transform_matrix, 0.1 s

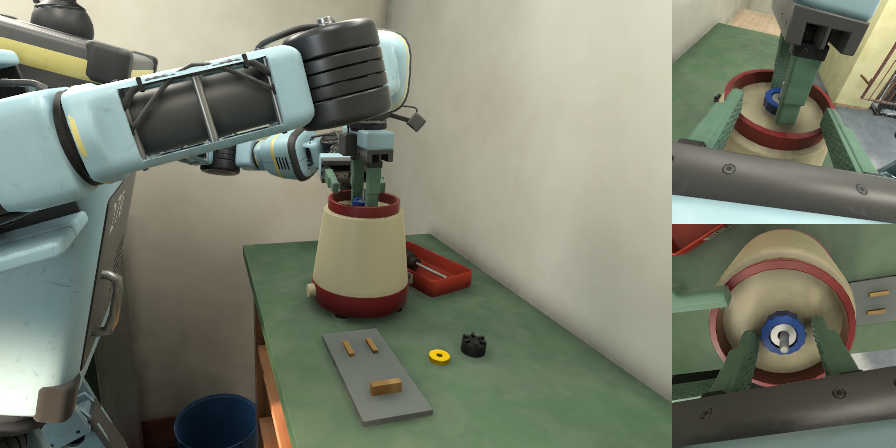R 479 37 194, 0 0 -100, 10 -100 0, 52. L 483 85 205, -7 -99 -15, -100 8 0, 75. Base. Camera 221 -726 399, 25 92 -30, 97 -25 3
right matrix: 0.995 0.095 0.003 0.479 0.095 -0.995 0.000 0.037 0.003 0.000 -1.000 0.194; gripper: 0.052
left matrix: -0.014 -0.997 -0.075 0.483 -0.154 0.076 -0.985 0.085 0.988 -0.002 -0.155 0.205; gripper: 0.075
base: 0.000 0.000 0.000

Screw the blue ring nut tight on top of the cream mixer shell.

right matrix: 0.857 0.515 0.003 0.480 0.515 -0.857 0.001 0.038 0.003 0.000 -1.000 0.193
left matrix: -0.022 -0.997 -0.076 0.483 -0.175 0.079 -0.981 0.085 0.984 -0.008 -0.177 0.196
